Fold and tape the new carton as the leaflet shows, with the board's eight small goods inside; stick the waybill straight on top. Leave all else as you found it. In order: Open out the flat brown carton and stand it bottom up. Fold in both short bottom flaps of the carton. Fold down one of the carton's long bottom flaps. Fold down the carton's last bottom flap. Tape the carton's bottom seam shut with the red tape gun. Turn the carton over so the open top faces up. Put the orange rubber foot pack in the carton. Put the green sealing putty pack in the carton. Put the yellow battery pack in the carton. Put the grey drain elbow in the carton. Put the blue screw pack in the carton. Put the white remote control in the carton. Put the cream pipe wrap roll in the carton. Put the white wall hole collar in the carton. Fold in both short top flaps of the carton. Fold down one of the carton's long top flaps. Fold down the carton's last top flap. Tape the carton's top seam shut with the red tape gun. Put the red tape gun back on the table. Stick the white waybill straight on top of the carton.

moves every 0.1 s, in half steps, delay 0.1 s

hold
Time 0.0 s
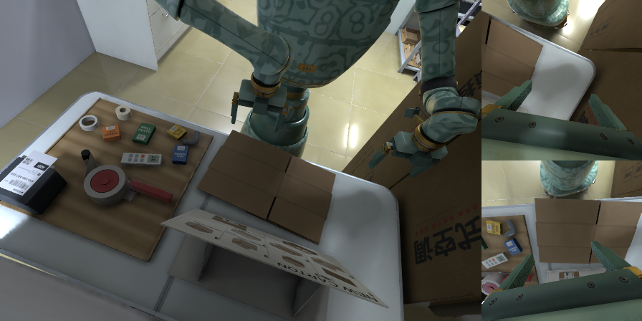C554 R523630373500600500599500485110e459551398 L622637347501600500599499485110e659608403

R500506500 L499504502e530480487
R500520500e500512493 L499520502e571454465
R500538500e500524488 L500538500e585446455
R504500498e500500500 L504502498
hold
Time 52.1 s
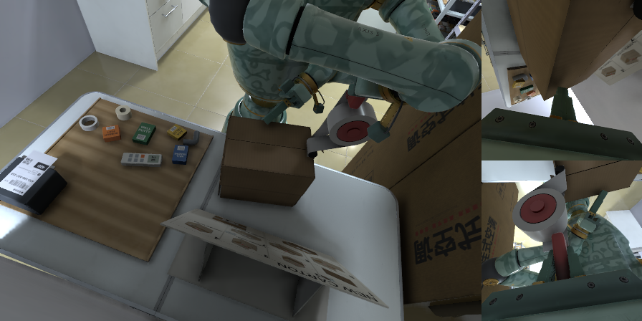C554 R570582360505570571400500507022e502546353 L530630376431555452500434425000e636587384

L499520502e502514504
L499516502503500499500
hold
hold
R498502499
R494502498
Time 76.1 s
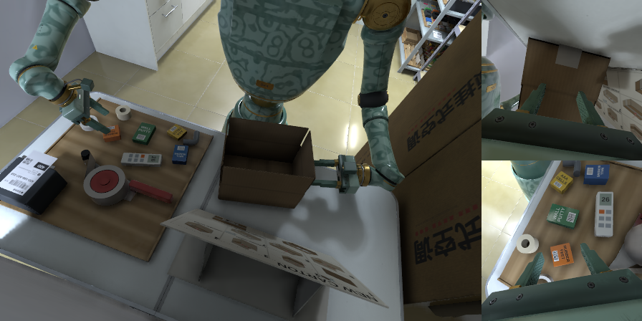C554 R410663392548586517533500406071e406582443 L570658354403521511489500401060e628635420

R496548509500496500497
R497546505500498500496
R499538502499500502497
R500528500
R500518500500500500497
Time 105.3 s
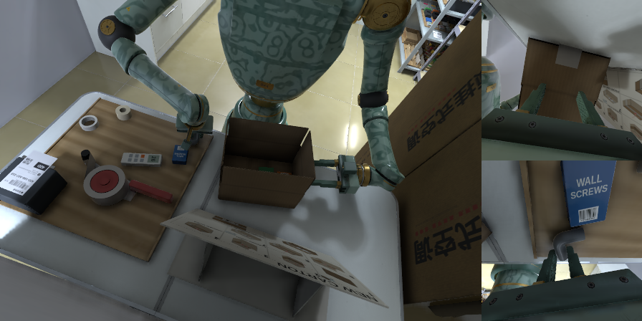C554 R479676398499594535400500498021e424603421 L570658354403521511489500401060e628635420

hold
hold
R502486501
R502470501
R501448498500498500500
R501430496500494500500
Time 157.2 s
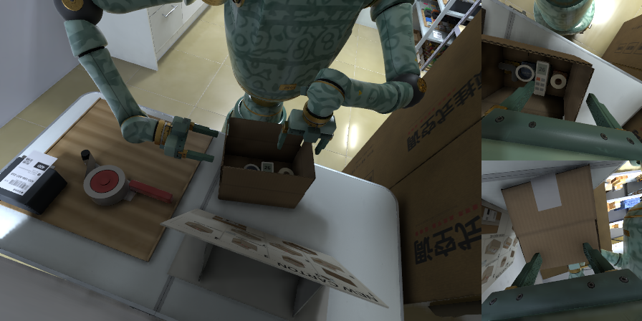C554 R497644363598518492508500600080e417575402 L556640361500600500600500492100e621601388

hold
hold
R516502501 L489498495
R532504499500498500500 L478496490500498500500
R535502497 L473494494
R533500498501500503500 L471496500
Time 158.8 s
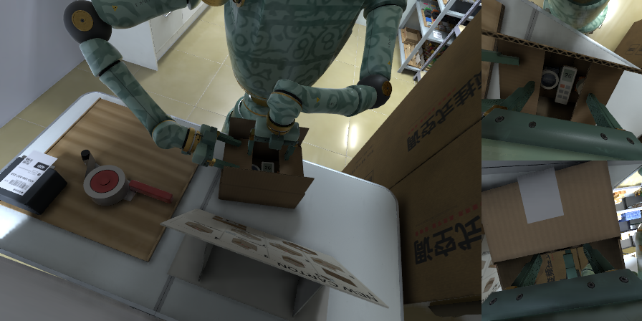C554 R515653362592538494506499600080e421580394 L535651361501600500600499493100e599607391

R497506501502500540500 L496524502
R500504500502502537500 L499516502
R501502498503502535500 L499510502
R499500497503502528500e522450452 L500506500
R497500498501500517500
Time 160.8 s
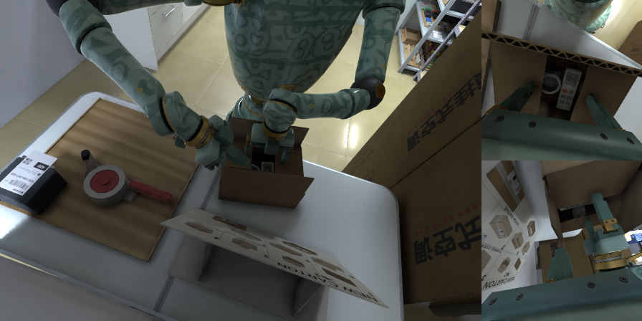C554 R518627334578562495507500600000e426566382 L535656361500600500600500493100e599609392

R508538484
R505530496
R503522509 L500504500
R501516520 L500506500
R501510524 L500508500
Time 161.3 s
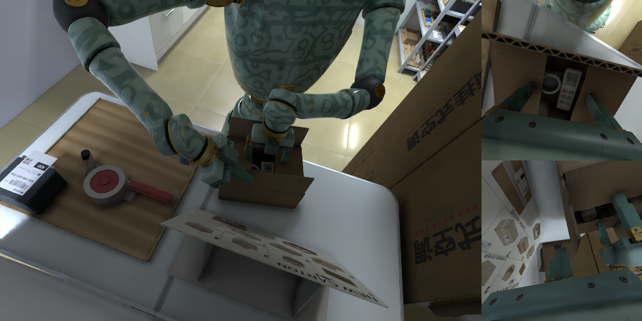C554 R520635332579562494508500600000e428569380 L535656361500600500600500493100e599609392

R502508526 L500510500
R502512526 L500512500
R502516530 L500512500
R502520533 L500510500
R503522535 L500508500
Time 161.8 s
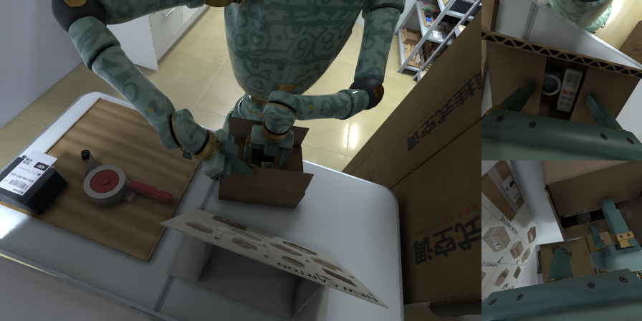C554 R520638339578562494508500600000e426570382 L535658361500600500600500493100e599610393

R504526538
R502532540
R502538540
R502544537
R501546532
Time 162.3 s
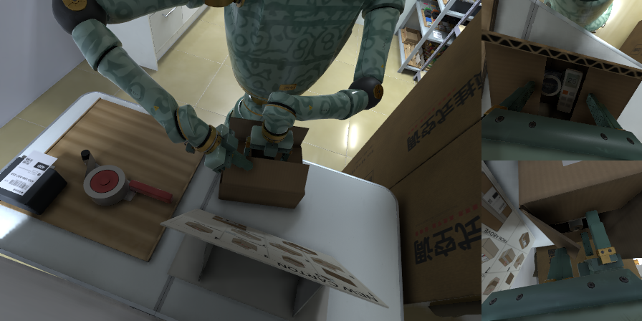C554 R521644348579561493508501600000e425572384 L535658361500600500600500493100e599610393

R500544526
R498538521
R499530516
R500518507
hold
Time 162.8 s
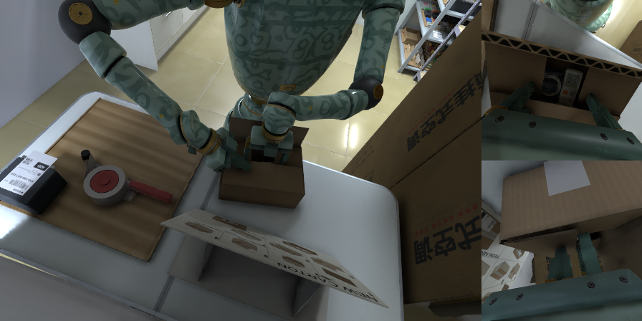C554 R521653353579561494508500600000e426576384 L535658361500600500600500493100e599610393

hold
R497508501 L502494501500502500500
L502480501500506500497
L503460502499510502500
L506438502496516502496
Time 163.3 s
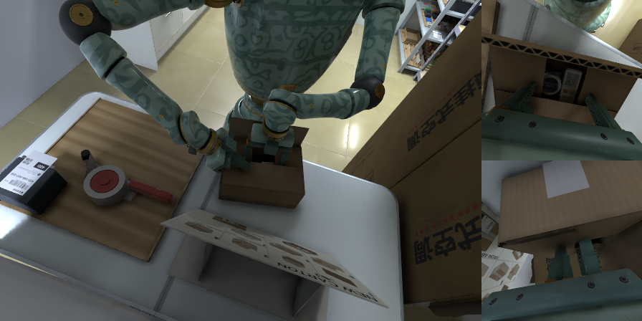C554 R521652353579561494508500600000e426576384 L535654362499600499599500489097e600608392

R500510500 L506416502496522502500
L502404504496526502496e512450472
L496408514496532502500e507454476
L490422527493538503495
R499510502502500508500 L481444540492544504500
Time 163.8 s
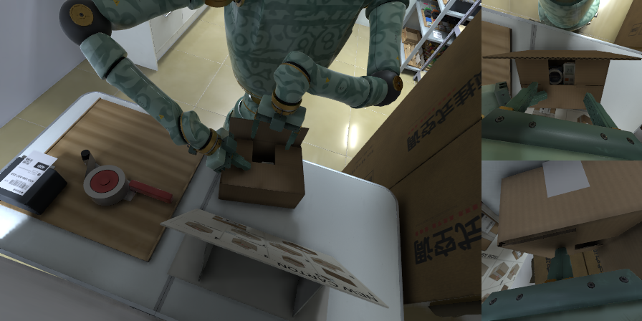C554 R522652353579561494508500600000e426576384 L534632365496600495593502464084e603597385

R502510501503500517500 L472462549492550504496
R502512501502500526500 L466480555492552504500e487494498
R500512500503500531500e555422428 L465496553492552504500e485506505
R496512499503500531500e555428438 L476520537492544504500
R496510499504500527500e545456458 L488540518492536504500
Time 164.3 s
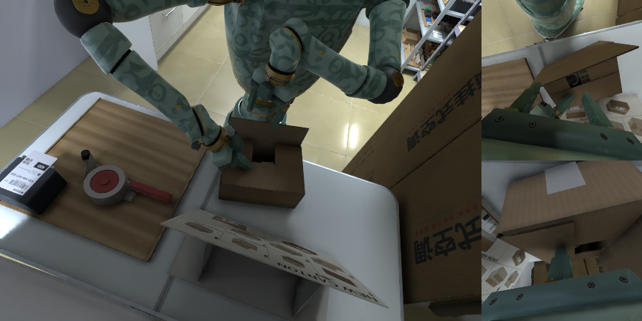C554 R522653353566575495507501600000e435562372 L527628377488599490568501427080e600598386

R496510499503500521500e523486479 L494540506496524502500
R496510499503500514500e511502491 L497528498499512502500
L498518489499504502500
L498514477
L497512469497498505500
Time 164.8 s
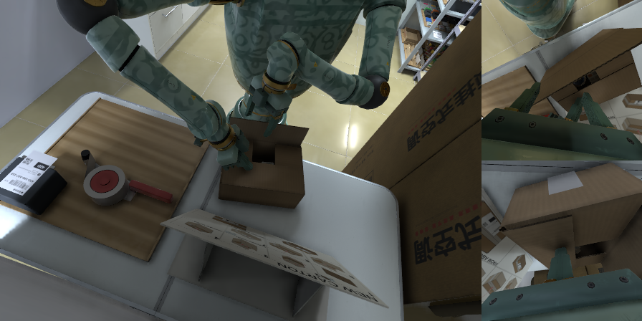C554 R522653353558581496507500600000e438559369 L526635376486598490559500419080e600607391

L496512462493496510500
L499518458488494514500
L498524453485492519500
L499532451480490523500
L500538452479488525500
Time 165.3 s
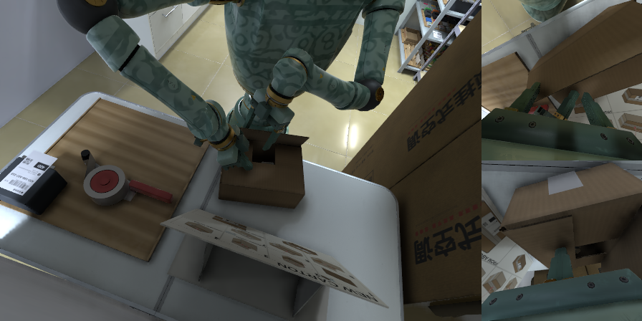C554 R522653353559581496507500600000e438560369 L525640365472594479562501422080e603616398

L501540458477488523500e530548546
L501540465478490522500e525548553
R496510502502502504500 L502546468478488519500
L502542479480488516500
L502534489487492508500
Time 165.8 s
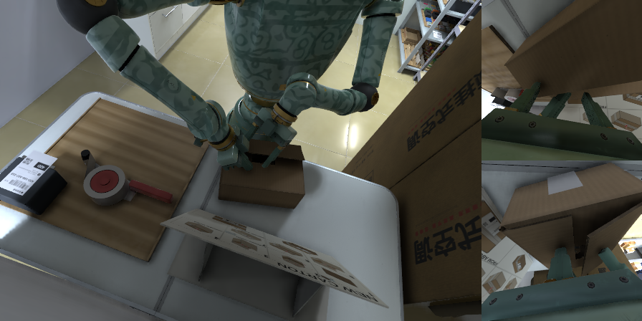C554 R522653353558581496507500600000e438559369 L525650358457581461569501427080e611626410

L502528497494498501500
L501518498
hold
hold
R490500501 L503510499
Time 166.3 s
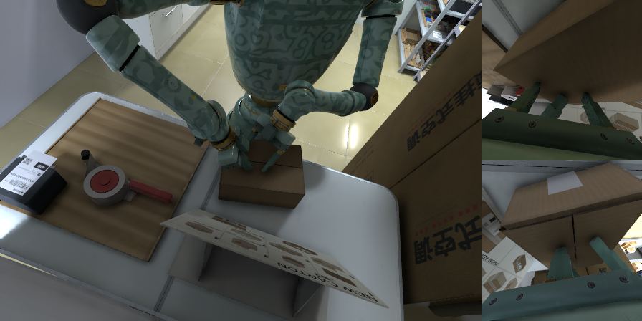C554 R522653353558581496507500600000e438560369 L525653357456579458569501428080e612628411

R480490501e481498518 L503514499
R465474499501500506500e460496538
R451460499502500511518e450496553
R436466496504502519500e450500558
R423480493507504529524e461504548
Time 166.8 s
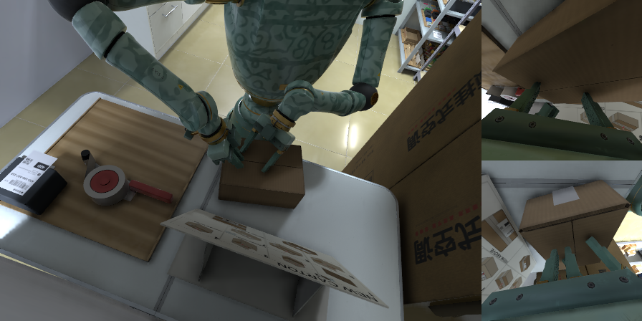C554 R512646352551586496508500600018e428559380 L525653357456579458569500428080e612628411

R410492488509506537500e474506536
R400498484509506544519e483508525
R396500484510506547500e489510517
R394500483510508550514e496510507
R394504483511508553500e504510493
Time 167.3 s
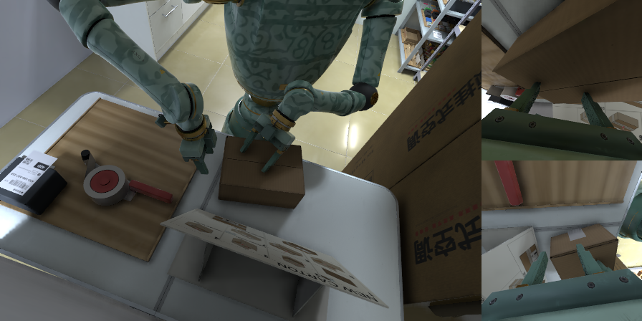C554 R486645349516599502515496599070e423562387 L525653357456579458569500428080e612628411

R395512481511508555500e514508478
R400522482512508561500e526504460
R400528482513510564500e537504448
R401532480514510566500e547508440
R402532481514510566500
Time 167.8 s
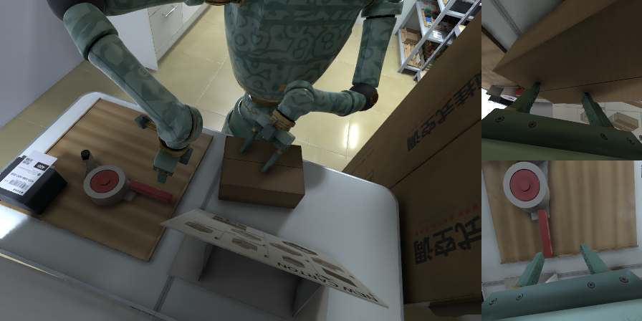C554 R460651344465593513525495597070e430564377 L525653357456579458569500428080e612628411

R417528484511508560500
R433522485507506550500
R453514488505504537500
R469508492503502524500
R486504496
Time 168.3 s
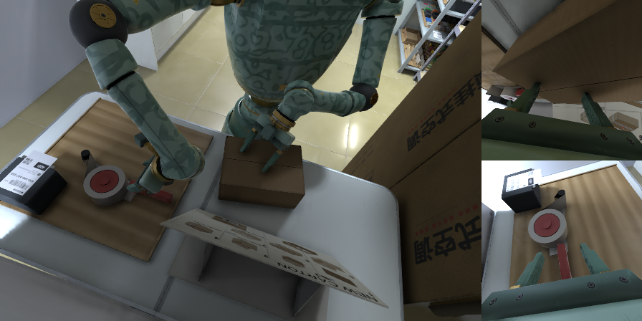C554 R444657341434572522531500595070e442567366 L525653357456579458569500428080e612628411

hold
hold
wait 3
R499502497
hold
hold
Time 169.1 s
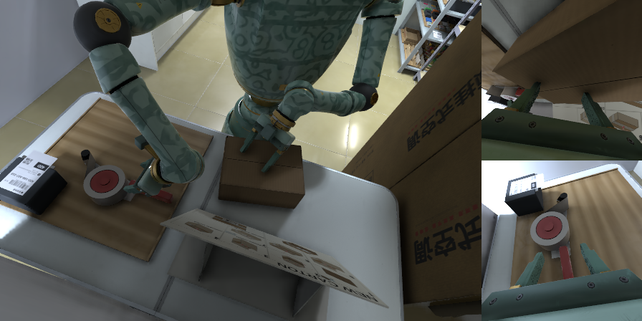C554 R444657340433571522531500595070e443568365 L525653357456579458569500428080e612628411

hold
R500512500500500500497
R501524498
R501542498500500500495
R499554497500500500488
R498558499
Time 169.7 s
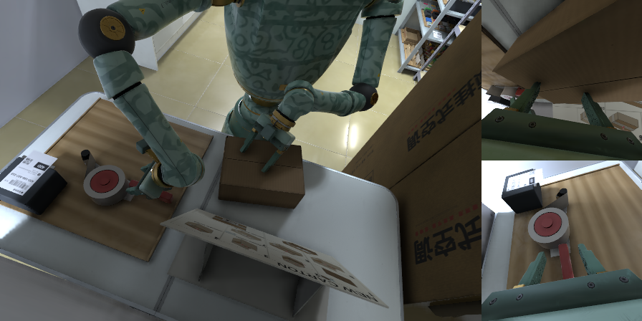C554 R444664340433571522531500595055e446573364 L525653357456579458569500428080e612628411

R499550497500500500495
R501540498
R501528498
R500514500
hold
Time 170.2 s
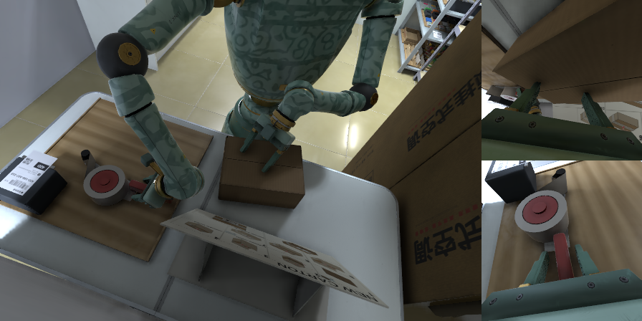C554 R444674340433570523531500595050e449580363 L525653357456579458569500428080e612628411

hold
R500500500500500500460
R500500500500500500460
R500500500500500500460
hold
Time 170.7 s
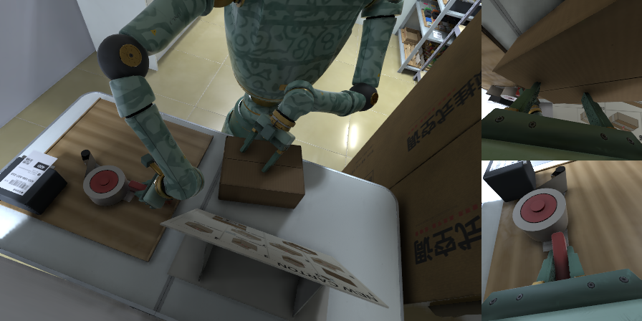C554 R444675340433571522531500595022e449580363 L525653357456579458569500428080e612628411

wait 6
R501488498
R501472498
R500450500
R503432502502498501500
R515418503511492495500
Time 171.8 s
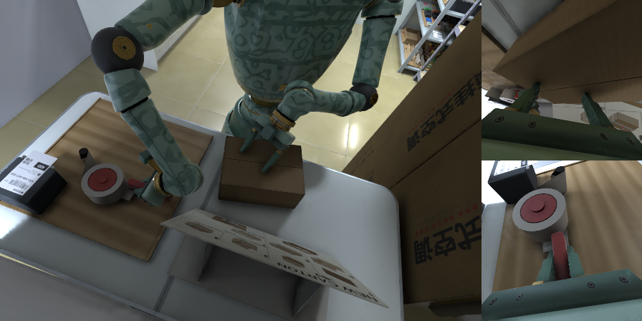C554 R444668340434571522531500595022e445574365 L525653357456579458569500428080e612628411

R527408506519486489500
R543400511530478479500
R556392513539472473500e485442512
R562386515544468469500e491446511
R567386515545466468500e498450506
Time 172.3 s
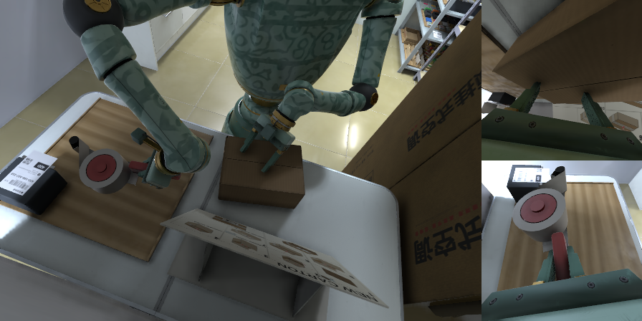C554 R454642343443577528510473596022e439558368 L525653357456579458569500428080e612628411

R567384515545466468500e510444499
R567386515545466468500e523438491
R574394511539464466500e530438491
R587408507534464463500
R604430499529466457500
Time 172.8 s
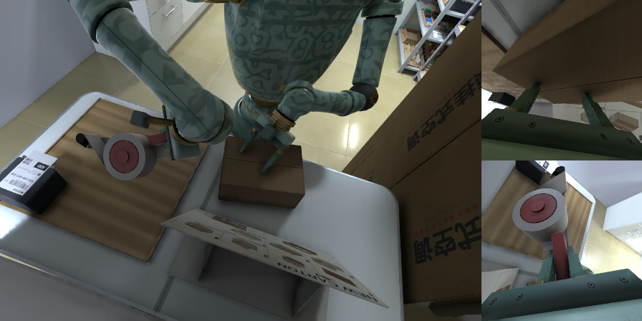C554 R472614347457580542468443576022e444544368 L525653357456579458569500428080e612627412

R618448492522468452500
R628458488519468450500
R630460488517468449500
R630460488518468447500
R630458488516468446500
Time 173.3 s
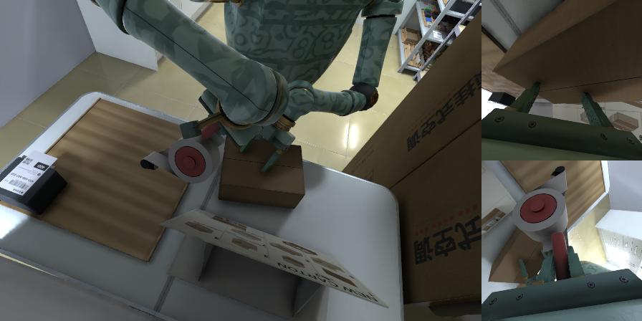C554 R503601345482585550424456548022e457543360 L525653357456579458569500428080e612628412

R631458491516470446500
R631458491516470446500
R631458491516470446500
R631458491518470447500
R629470494515474455500
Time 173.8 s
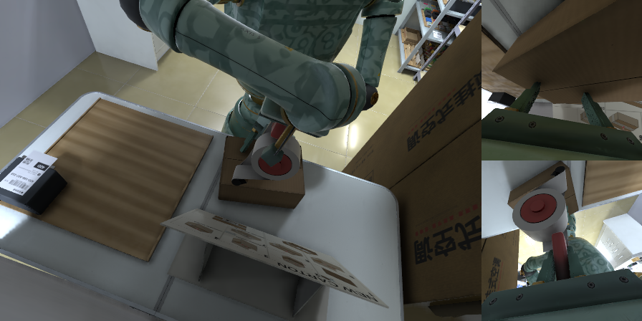C554 R536590343507578562402494519022e477546353 L525653357456579458569500428080e612628412

R626486497512480467500
R624512501508488484500
R621534506504494498500
R603554518501498506500
R582562528500500507500
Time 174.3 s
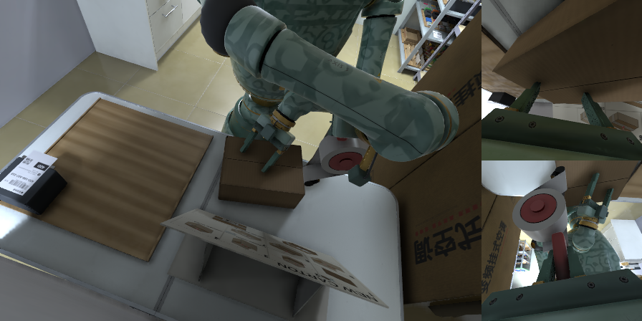C554 R568592344511571570401511505022e508553353 L525653357456579458569500428080e612628412

R557568537501502506500
R538568544501502506500
R529568548502500504500
R524562544501500503500
R516546534
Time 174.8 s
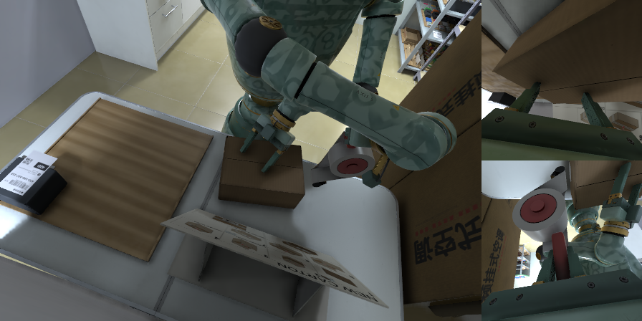C554 R580610355507571570400505505022e514563353 L525653357456579458569500428080e612628411

R510528521
R503512509
R501502503502500501500
R500498500
hold
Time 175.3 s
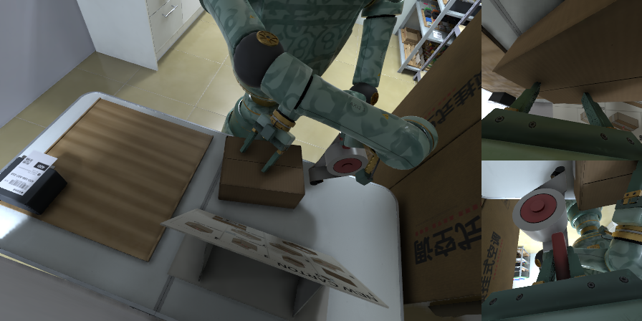C554 R581615359506571570400503506022e514566354 L525653357456579458569500428080e612627412

R498498499
R490498501501500503500
R479496503500498507500
R473496504501498506500
R472496503
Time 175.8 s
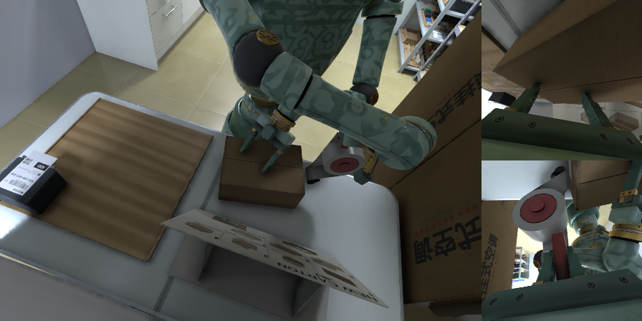C554 R579615360503571570400500505022e511565353 L525653357456579458569500428080e612627412

R478498500502500504500
R487498498500500507500
R491498499501500513500
R490498501500500514500 L503512499
R492490502
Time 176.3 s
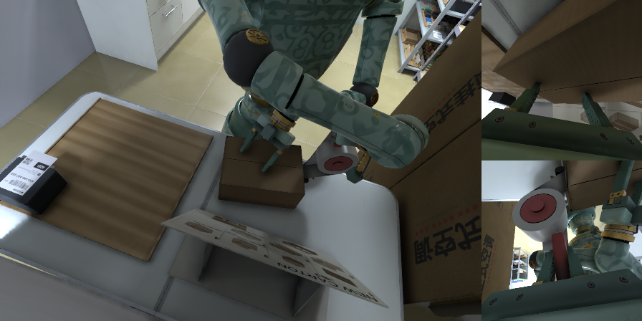C554 R576615360503571571400500505022e509565352 L525653357456579458569500428080e612628412

R492480502
R492468502
R491462503
R491458503
R491460503
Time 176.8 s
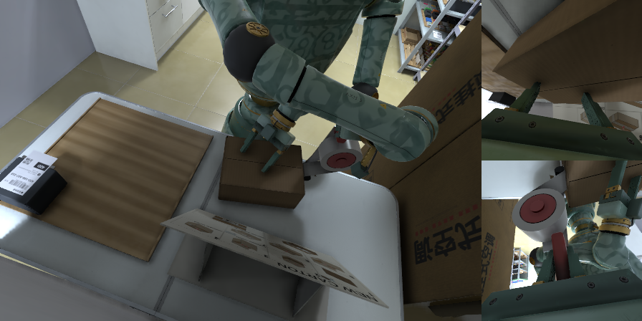C554 R576608360503571570400500505022e508561352 L525653357456579458569500428080e612627412

R486464503502498508500
R484470502501498498500
R484476499501500491500
R483484501500500493500
R484494502
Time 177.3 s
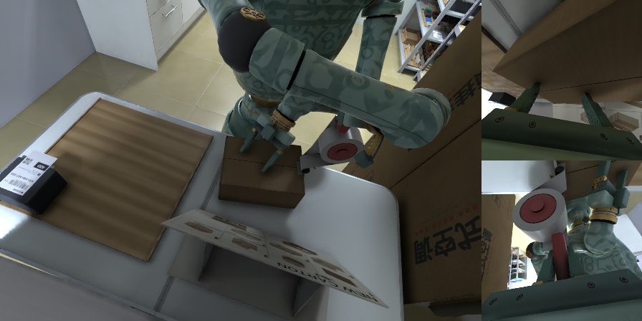C554 R572601360503571570400499505022e504557351 L525653357456579458569500428080e612627411

R488498500
R494500498
hold
hold
hold
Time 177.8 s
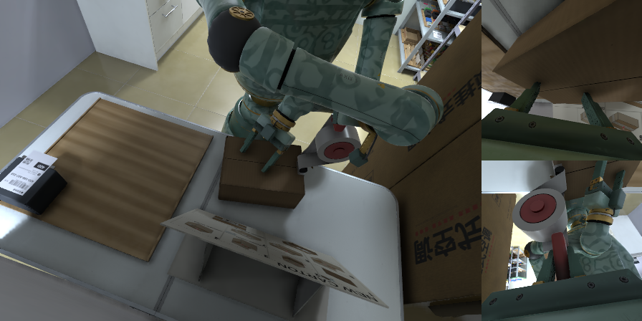C554 R570601360503571570400499504022e502557351 L525653357456579458569500428080e612627411

hold
R500502500
R500504500
R500506500
R499504497
R499504497
R500504500
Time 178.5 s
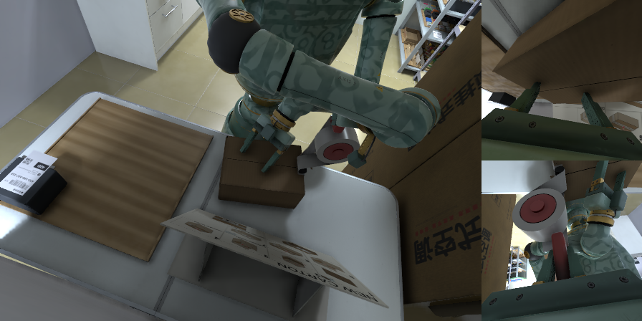C554 R570602360503571570400499504022e502558351 L525653357456579458569500428080e612627411

R500506500
R500506500
R500506500
R500498500 L500500500500500500500
hold
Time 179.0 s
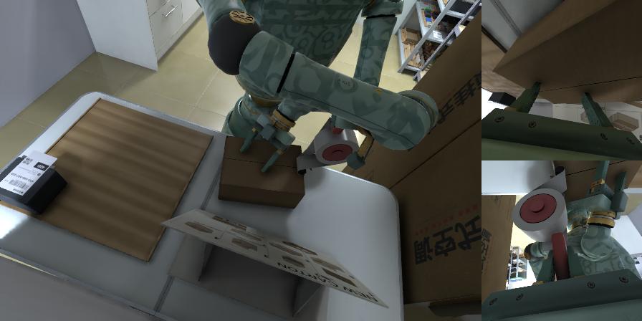C554 R570603360503571570400499504022e502558351 L525653357456579458569500428080e612628412

hold
R500498500
hold
hold
R501500503499502497500 L499490502
R499502504 L499480504498504499484
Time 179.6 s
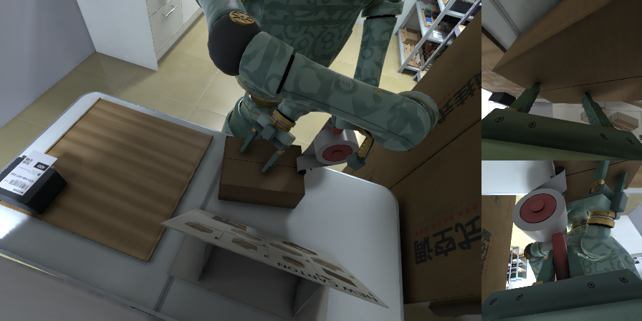C554 R570603360503571570400500505022e502558351 L525653357456579458569499428080e612627411

L503478514483516496500
L507484526468532493466
L510490535457544489500
L511494538453548488480
L509496542451550487500
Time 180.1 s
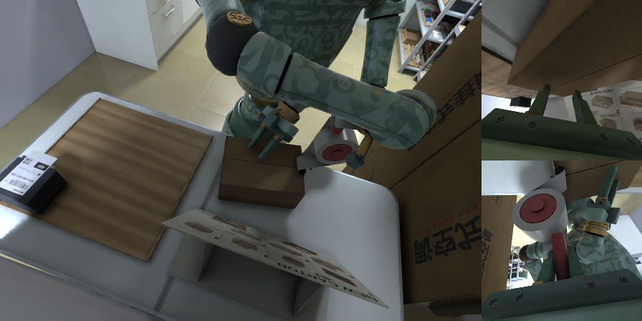C554 R570603360504571570400500505022e501558351 L527649364448570450544472415023e622626412

L507496543450552489483
L509498542452550490500
L510502540454546489495
L506514530469534492500
L503524517483520496500
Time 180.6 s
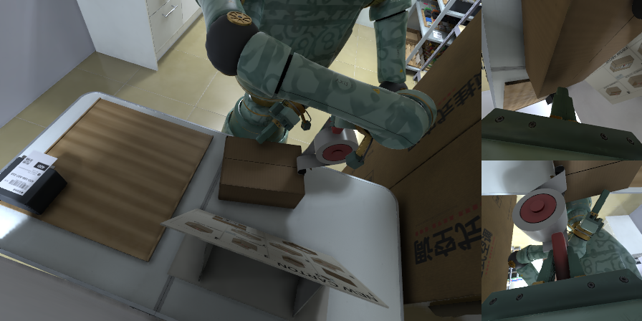C554 R570603361504571570400500505022e501558351 L529649374434556450505436423000e636622413

L501528506
L499524502
L499518502
hold
hold
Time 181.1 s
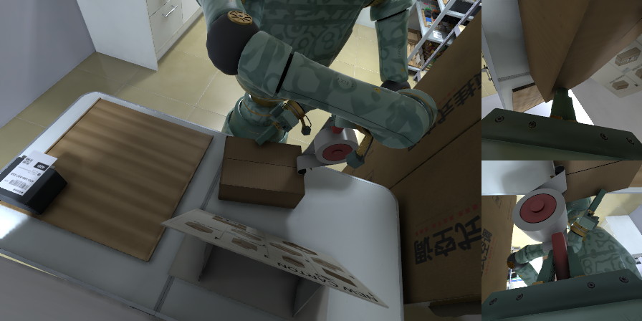C554 R570603361503571570400500505022e501558351 L529653375432553450502433426000e638622415

hold
R497502501
R494502501
R486502500
R473502501501500496500
R445502504499500490500
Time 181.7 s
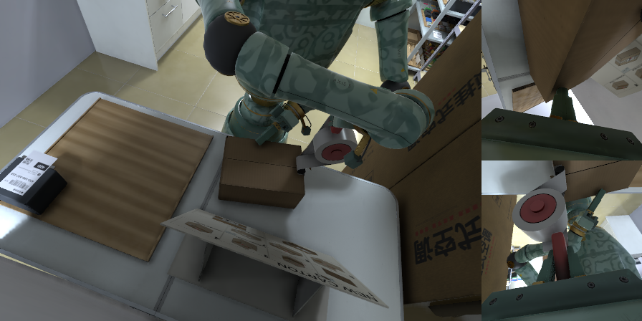C554 R568603361504571570400500505022e497559350 L529653375431553450502433426000e638623415

R415500506498500484500
R383500507500500478500
R363502508499498473500
R355504510498498470500
R356508511499498473500
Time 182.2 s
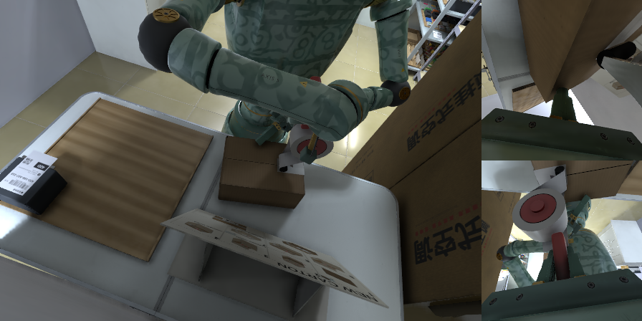C554 R542603362518570570402520505022e461562355 L529653375432553450502433426000e638623415

R356512511499500473500
R356514511499500473500
R356518511499498473500
R361522511498498474500
R369524509499500476500
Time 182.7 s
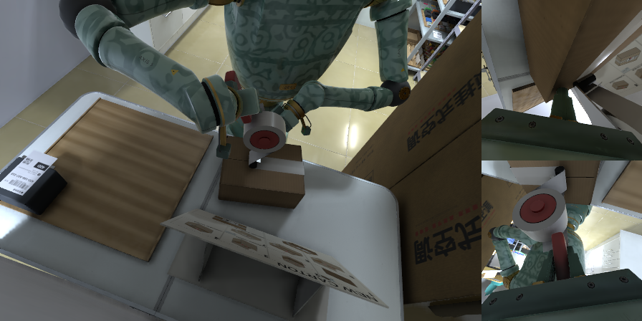C554 R505605364537563569412547505022e429565378 L529653375432553450502433426000e638623415

R377526508499500480500
R397524507498498484500
R417522505498498489500
R435520505499500490500
R447520504499500490500
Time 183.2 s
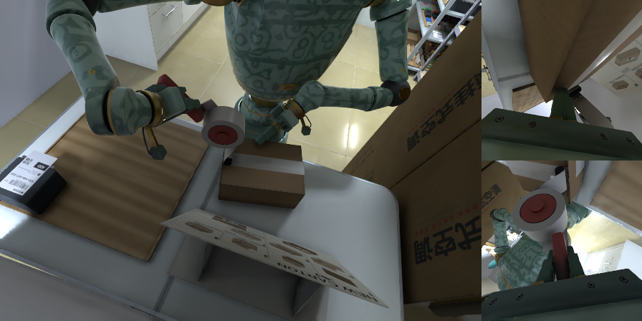C554 R478610365550553568425566504022e420566393 L529653375432553450502433426000e638623415

R455522504498500489500
R463520502498500484500
R472526503500500486500
R484526502500498488500
R501518498499500490500
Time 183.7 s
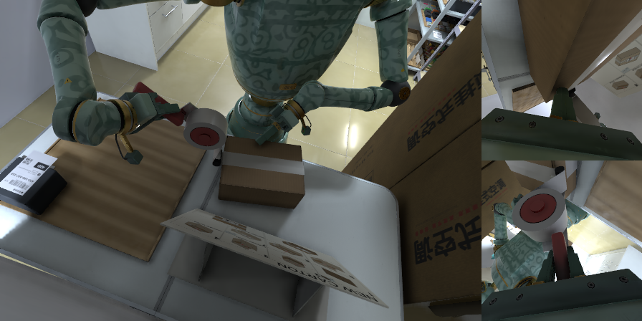C554 R468617366555548568432573504022e419567395 L529653375432553450502433426000e638623415

R513508499499500490500
R512510500498500492500
R509516501498500489500
R507522500
R507522500
